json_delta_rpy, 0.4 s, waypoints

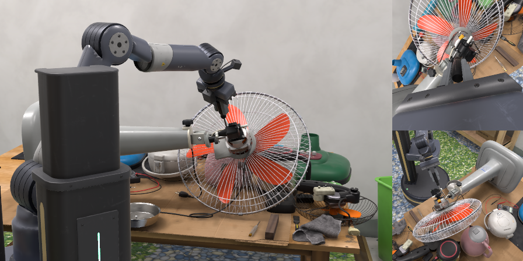R 217 -634 368, 39 -53 -75, -92 -29 -27, 21. Camera -1120 416 683, 79 -57 -22, -58 -82 1

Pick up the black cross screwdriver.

{"arm": {"position": {"x": 5.3, "y": -8.2, "z": -0.7}, "rotation": {"roll": -0.3, "pitch": 0.3, "yaw": 0.5}, "grip": 0.00}}
